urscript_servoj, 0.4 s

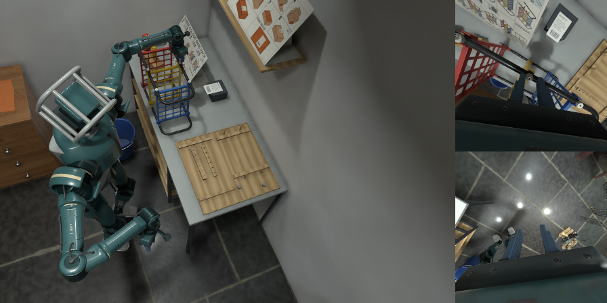R joints 116 70 -117 125 -95 94 -118, 367 -345 366, 3 -27 -96, -16 -95 26, 36. L joints 116 101 -104 70 79 -91 18, 282 731 372, 10 12 -99, 76 -65 0, 24. Torso joints 499. Base. Camera 537 -702 1854, 6 51 -86, 98 13 14
servoj([2.0285, 1.2206, -2.0440, 2.1804, -1.6539, 1.6484, -2.0682]) # right
rq_move(171) # right
servoj([2.0235, 1.7627, -1.8132, 1.2255, 1.3745, -1.5822, 0.3206]) # left
rq_move(200) # left
set_torso([0.499])
set_base([0.000, 0.000, 0.0000])

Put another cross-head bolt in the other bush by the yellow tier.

servoj([1.9707, 1.6239, -1.8376, 1.2327, 1.4313, -1.5612, 0.4252]) # left
set_base([0.000, 0.000, 0.0002])
